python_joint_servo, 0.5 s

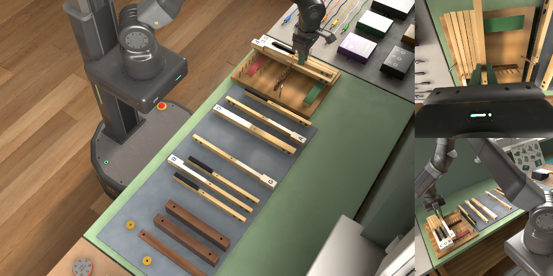R joints -42 48 76 -2 54 43, 532 323 108, 5 0 -100, 1 -100 0, 12. Torso joints 405. Base. Camera 918 -766 1258, -33 45 -83, 81 59 -1
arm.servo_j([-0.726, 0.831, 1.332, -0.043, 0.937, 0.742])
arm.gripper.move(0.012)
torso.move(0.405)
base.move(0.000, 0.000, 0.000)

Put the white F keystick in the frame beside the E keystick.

arm.servo_j([-0.727, 0.837, 1.335, -0.043, 0.927, 0.744])
arm.gripper.move(0.000)
